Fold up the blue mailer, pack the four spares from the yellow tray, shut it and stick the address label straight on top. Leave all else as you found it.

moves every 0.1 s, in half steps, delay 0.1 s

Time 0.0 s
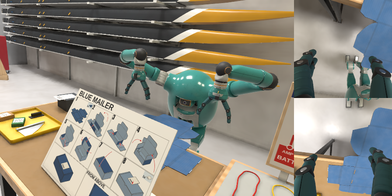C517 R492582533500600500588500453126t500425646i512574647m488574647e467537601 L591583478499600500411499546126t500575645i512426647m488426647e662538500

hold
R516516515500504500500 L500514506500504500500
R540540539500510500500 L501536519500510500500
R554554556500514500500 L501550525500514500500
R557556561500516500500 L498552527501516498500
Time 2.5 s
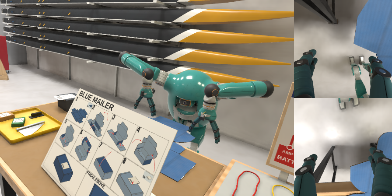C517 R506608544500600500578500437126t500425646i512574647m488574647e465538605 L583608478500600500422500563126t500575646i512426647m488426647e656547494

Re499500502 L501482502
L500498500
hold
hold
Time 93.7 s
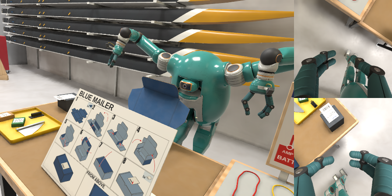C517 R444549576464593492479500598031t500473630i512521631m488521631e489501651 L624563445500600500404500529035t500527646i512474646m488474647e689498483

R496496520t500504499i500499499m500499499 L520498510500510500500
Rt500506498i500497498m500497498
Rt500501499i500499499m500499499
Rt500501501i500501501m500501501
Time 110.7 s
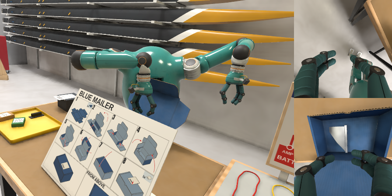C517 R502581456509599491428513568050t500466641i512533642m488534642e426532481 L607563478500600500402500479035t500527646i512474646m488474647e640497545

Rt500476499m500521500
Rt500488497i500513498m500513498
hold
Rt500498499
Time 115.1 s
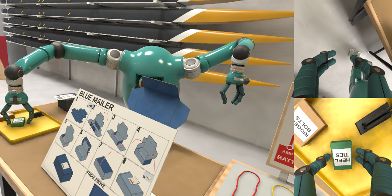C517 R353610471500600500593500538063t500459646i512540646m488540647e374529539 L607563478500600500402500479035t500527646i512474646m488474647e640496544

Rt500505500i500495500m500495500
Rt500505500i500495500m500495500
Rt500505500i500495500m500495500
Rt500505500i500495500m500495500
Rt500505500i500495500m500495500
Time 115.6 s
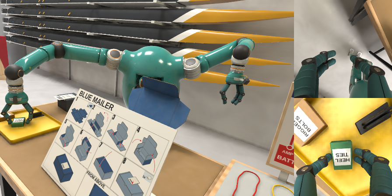C517 R353609471500600500593500538053t500464646i512535647m488535647e374529539 L607563478500600500402500479035t500527646i512474646m488474647e640496544

Rt500505500i500495500m500495500
Rt500505500i500495500m500495500
Rt500502500i500499500m500498500
Rt500507498i500495499m500495499
Rt500513497i500492498m500491498
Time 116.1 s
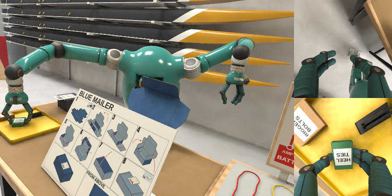C517 R353609471500600500593500538044t500469646i512530647m488530647e374529539 L607563478500600500402500479035t500527646i512474646m488474647e640496544

Rt500514496i500490498m500490498
Rt500514496i500489497m500488497
hold
hold
Ri500489498
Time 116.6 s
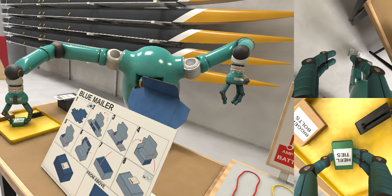C517 R353609471500600500593500538042t500470645i512530646m488530647e374529539 L607563478500600500402500479035t500527646i512474646m488474647e640496544

R500498500
R500482500
R500462500
R500440500
R500424500
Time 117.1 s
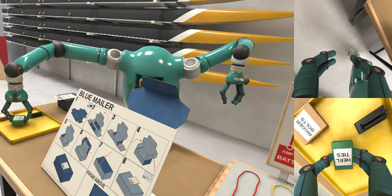C517 R353604471500600500593500538042t500470645i512530646m488530646e374526541 L607563478500600500402500479035t500527646i512474646m488474647e640496544

R500414500
R500416500
R500446500
hold
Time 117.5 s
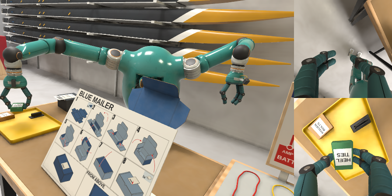C517 R353586471500600499593501538042t500470645i512530646m488530646e375522543 L607563478500600500402500479035t500527646i512474646m488474647e640496544

hold
R498500499
hold
R509500498
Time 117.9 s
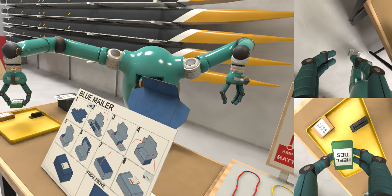C517 R353586471500600500593500538042t500470645i512530646m488530646e375522542 L607563478500600500402500479035t500527646i512474646m488474647e640496544

R553498497500496500500
R597492498500490500500
R618488498500488500500
R625488496501490498500
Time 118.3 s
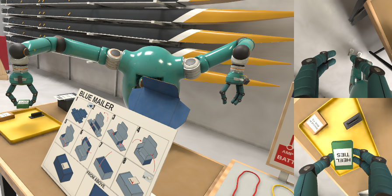C517 R364585471499600500591501541042t500470645i512530646m488530646e375520544 L607563478500600500402500479035t500527646i512474646m488474647e640496544

R623492495501490498500
R621492495501488498500e506500475
R622490497501488498500e508500467
R622490497501490498500
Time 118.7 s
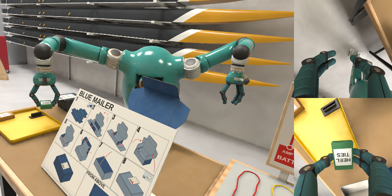C517 R390583469499600500588501548042t500470645i512530646m488530646e375520542 L607563478500600500402500479035t500527646i512474646m488474647e640496544

R622492497501490498500
R621492495501488498500
R621496495500488500500
R622496497500490500500e534514421
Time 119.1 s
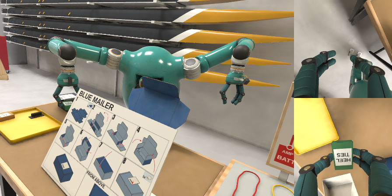C517 R417581468500600500583500555042t500470645i512530646m488530646e378523531 L607563478500600500402500479035t500527646i512474646m488474647e640496544

R622496497501490498500e541512418
R623498495501488498500e548512416
R620500497501488498500
R620498497500490500500
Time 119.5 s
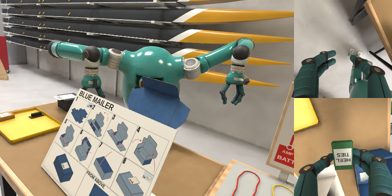C517 R447581466500600500578500563042t500470645i512530646m488530646e389526508 L607563478500600500402500479035t500527646i512474646m488474647e640496545

R620500497500490500500
R621502495501488498500
R616506495501490498500
R607512497500490500500
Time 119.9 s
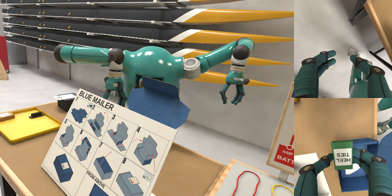C517 R473581464500600500572500569042t500470645i512530646m488530646e407529491 L607563478500600500402500479035t500527646i512474646m488474647e640497544

R576534498
R542558500501496498500
R515576500
R502584499
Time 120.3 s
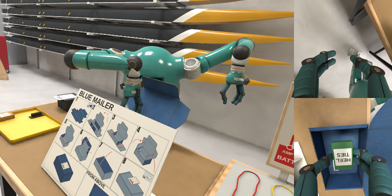C517 R488590464500600501569500572042t500470645i512530646m488530646e417536485 L608563478500600500402500479035t500527646i512474646m488474647e640497544

R500582500498500499500e499540502
R500574500t500510497i500492498m500491498e501534502
R500554500t500503499i500497499m500497499
R500534500t500499500i500501500m500501500
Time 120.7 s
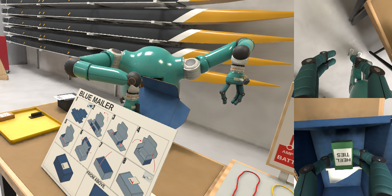C517 R488607464500600500569500572043t500470645i512530646m488530646e417544485 L607563478500600500402500479035t500527646i512474646m488474647e640496545

R499516502t500498500i500502500m500502500
Rt500497500i500503500m500503500
Rt500496500i500504500m500504500
R500496500t500493500i500506500m500507500
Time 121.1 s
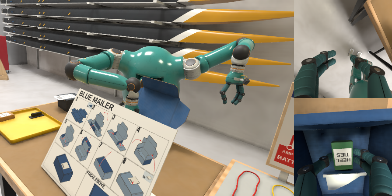C517 R488610464500600500569500572047t500467645i512532646m488532646e417545486 L607563478500600500402500479035t500527646i512474646m488474647e640496545

R500478500t500495500m500505500
R500454500
R500428500i500502500
R498410499
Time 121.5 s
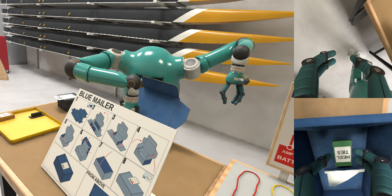C517 R488603464500600500569500572058t500461645i512537646m488537646e417540485 L607563478500600500402500479035t500527646i512474646m488474647e640496545

R496406499
R487414500t500496500i500504500m500504500
R457438504t500487500i500513500m500513500
R423462506500498500500m500513500
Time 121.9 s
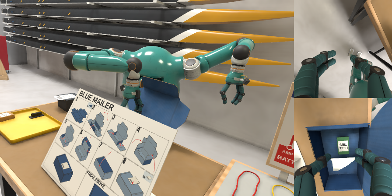C517 R485584464500600500569500572063t500459645i512539646m488539647e413531487 L608563478500600500402500479035t500527646i512474646m488474647e640496545

R397484509500496500500t500491500e418480557
R384494511i500504500
R379500512502496501500
R378502509
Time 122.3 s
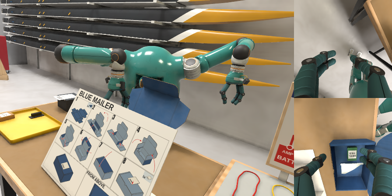C517 R466581466501600499568500573084t500449645i512550647m488550647e399528498 L607563478500600500402500479035t500527646i512474646m488474647e640496545

R378500509500496500500
R380500510
R380500510499496502500
R378502509501496502500
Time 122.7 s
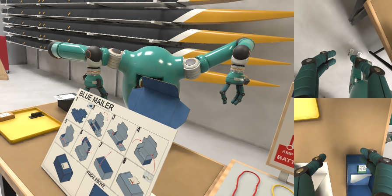C517 R436581469501600500566500576085t500448645i512551647m488551646e381525523 L607563478500600500402500479035t500527646i512474646m488474647e640496545

R378502509503498503500
R380502510503498505500
R380504510504496507500
R380506510506496508500
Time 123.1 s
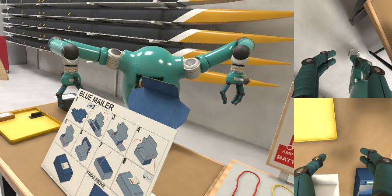C517 R413581472499600501564500577085t500448645i512551647m488551646e376522535 L607563478500600500402500479035t500527646i512474646m488474647e640496545

R381506508505496510500
R381508508507496512500
R381508508509496513500
R380508510509496513500
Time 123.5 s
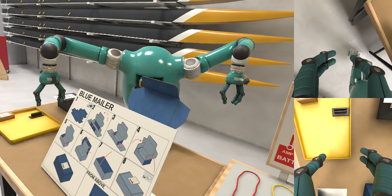C517 R387582475492600506562500579085t500448645i512551647m488551646e375520543 L607563478500600500402500479035t500527646i512474646m488474647e640496545

R380510510508496515500e500500500
R383510508508496515500e501500496
R381508506508496515500
R381508508508496515500
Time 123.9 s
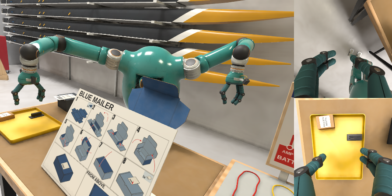C517 R357584478482597513559500581085t500448645i512551647m488551646e375520543 L607563478500600500402500479035t500527646i512474646m488474647e640496545

R381510508510498516500
R389510508509498513500
R434506505503498509500
R477502499501498504500
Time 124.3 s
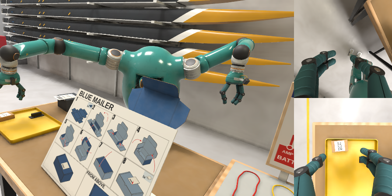C517 R335586480474595519558499582085t500448645i512551647m488551646e375524539 L607563478500600500402500479035t500527646i512474646m488474647e640496545

hold
hold
hold
R500500500
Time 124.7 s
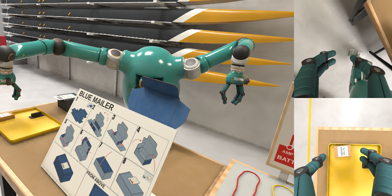C517 R332586481472594520557500582085t500448645i512551647m488551646e375525538 L607563478500600500402500479035t500527646i512474646m488474647e640496545

R500520500
R500554500500498500500
R500580500500496500500
R499584502500496500500
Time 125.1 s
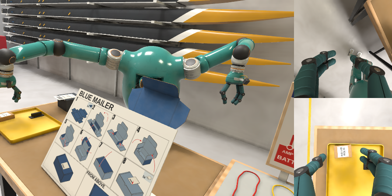C517 R332594481472594519556500583085t500448645i512551647m488551646e375528537 L607563478500600500402500479035t500527646i512474646m488474647e640496545

R499572502500496500500
R502556501
R500536500
R500516500
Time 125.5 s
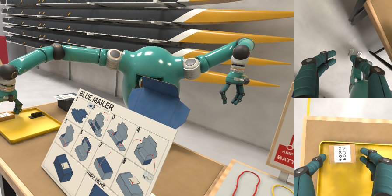C517 R332608481472594519554499584085t500448645i512551647m488551646e375533536 L607563478500600500402500479035t500527646i512474646m488474647e640496545

hold
Rt500507500i500496500m500495500
Ri500495500m500494500
hold
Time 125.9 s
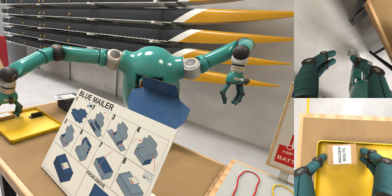C517 R332609481472594519554499584079t500453646i512548647m488550646e375533536 L607563478500600500402500479035t500527646i512474646m488474647e640496545

Rt500501500i500495500m500494501
Rt500496500i500495500m500494501
Ri500495500
Ri500495500
Rt500498500i500495500m500495500
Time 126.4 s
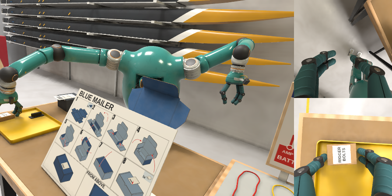C517 R332609481472594519554499584076t500451646i512543647m488547646e375533536 L608563478500600500402500479035t500527646i512474646m488474647e640496545

Ri500495500m500495500
Ri500495500m500495500
Ri500501500m500495500
Ri500501500m500495500
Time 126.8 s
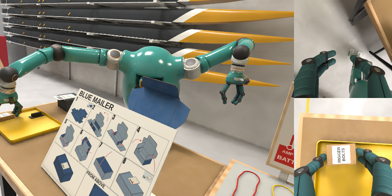C517 R332609481472594519554499584075t500450646i512538647m488546646e375533536 L607563478500600500402500479035t500527646i512474646m488474647e640496545

Ri500502500m500495500
Rm500494501
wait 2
Rm500495500
hold
Rm500495500
Rm500495500
hold
Rm500495500
Rm500495500
hold
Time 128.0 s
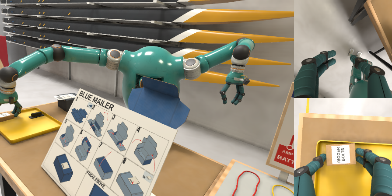C517 R332609481472594519554499584072t500450646i512539647m488540646e375533536 L608563478500600500402500479035t500527646i512474646m488474647e640496545

Rm500495500
Rm500495500
hold
Rm500500501
Rt500506500i500497500m500498500
Rt500511500i500493500m500494500
Rt500516499i500489499m500490499
Rt500514499m500488499
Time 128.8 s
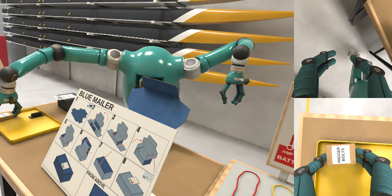C517 R332609481472594519554499584066t500454646i512537647m488538646e375533536 L608563478500600500402500479035t500527646i512474646m488474647e640496545

Rt500514499i500488498m500487499
Ri500487498
hold
Ri500488498m500487498
R498500499
R498484499
R498464499
R500442500
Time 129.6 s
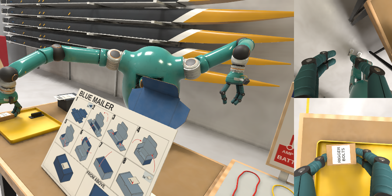C517 R332608481472594519554499584065t500455646i512537647m488537646e375532536 L607563478500600500402500479035t500527646i512474646m488474647e640496545

R500426500
R498414499
R501418498
R500448500
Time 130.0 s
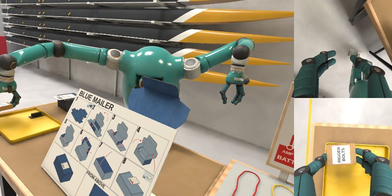C517 R331593481472594519554500584065t500455646i512537647m488537646e375527538 L607563478500600500402500479035t500527646i512474646m488474647e640496545

R500482500
hold
hold
R551496497495502494500
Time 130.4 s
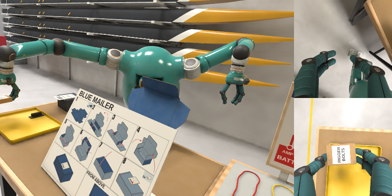C517 R331586481472594519554500584065t500455646i512537647m488537646e375525539 L607563478500600500402500479035t500527646i512474646m488474647e640496545

R603492491493504489500
R622490491493504489500e500474521
R622490491491504487500
R620490490490504484500
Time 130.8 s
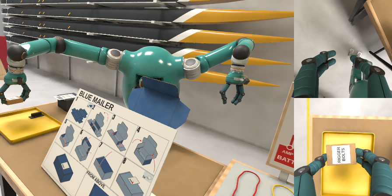C517 R349585479477596515556500583065t500455646i512537647m488537646e375521543 L607563478500600500402500479035t500527646i512474646m488474647e640496545

R621492493492504485500
R622492491491506487500
R620490490491506487500
R622490491492504485500
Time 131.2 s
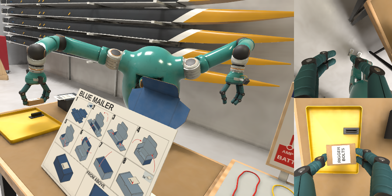C517 R375583476486599509559501581065t500455646i512537647m488537646e375519545 L607563478500600500402500479035t500527646i512474646m488474647e640496544

R622492489493504488500
R622494489497504491500
R620494490498504493500e511512451
R620494490501504496500e517512436
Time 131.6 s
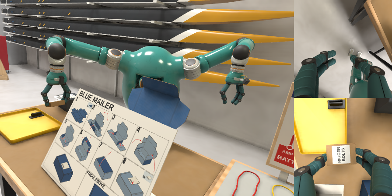C517 R405582473495600504562500579065t500455646i512537647m488537646e376521536 L607563478500600500402500479035t500527646i512474646m488474647e640496544

R621496488502504501500e527518418
R622498489505504506500e540522401
R622500489508504509500
R622498489510504509500
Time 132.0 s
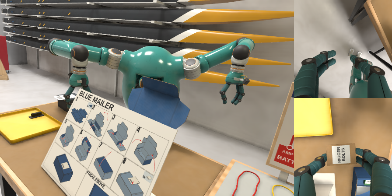C517 R431581470493600506564500577065t500455646i512537647m488537646e384526516 L607563478500600500402500479035t500527646i512474646m488474647e640497544

R623498487510504509500
R622500489511504512500e598496398
R621500488511504512500e609476410
R621498488509504511500e617466423
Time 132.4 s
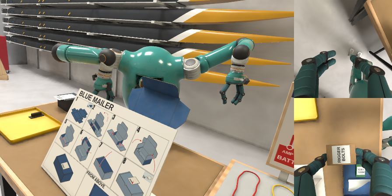C517 R457581467485598514566499575065t500455646i512537647m488537646e405525493 L607563478500600500402500479035t500527646i512474646m488474647e640497545

R620502490509504511500e624464435
R614508490507504511500e624474448
R603518489508504509500e612496461
R569540494e575522474
